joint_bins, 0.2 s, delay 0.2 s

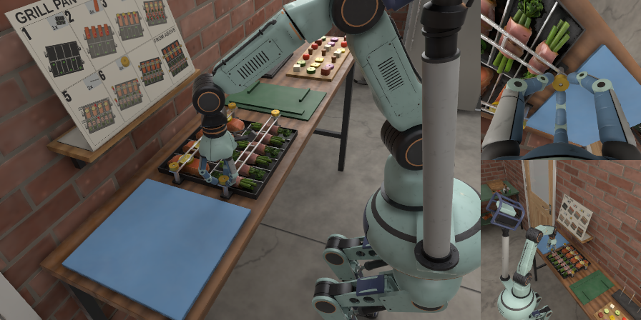R joints -24 11 102 -5 57 -66, 409 180 68, 0 0 -100, -5 100 0, 27, tips 0 -21 147, 18 10 147, -19 11 146. Torso joints 147. Base. Camera 47 810 692, 34 -71 -62, -93 -36 -10

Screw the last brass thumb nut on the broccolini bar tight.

128 128 128 128 128 128 5 128 138 124 117 122 122 137 122 123 128 128 128 128
